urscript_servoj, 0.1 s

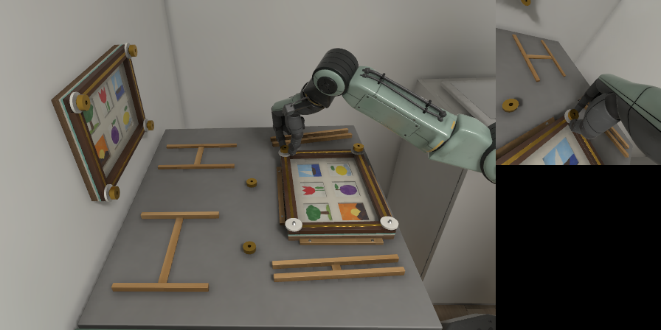R joints -25 25 90 -23 -84 34, 694 212 832, 2 -1 -100, 97 -23 3, 9, tips 18 36 148, 21 74 150, 8 54 84, -14 50 75. Torso joints 583. Base. Camera 186 765 1306, 63 -52 -58, -66 -75 -4
servoj([-0.4334, 0.4449, 1.5673, -0.3999, -1.4652, 0.5931])
rq_move(235)
set_thumb([0.018, 0.036, 0.148])
set_index([0.021, 0.074, 0.150])
set_middle([0.008, 0.054, 0.084])
set_ring([-0.014, 0.050, 0.075])
set_torso([0.583])
set_base([0.000, 0.000, 0.0000])

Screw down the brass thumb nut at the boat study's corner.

servoj([-0.4353, 0.4464, 1.5665, -0.4004, -1.4669, 0.5969])
rq_move(219)
set_thumb([0.020, 0.030, 0.148])
set_index([0.022, 0.078, 0.150])
set_base([0.000, 0.000, 0.0004])
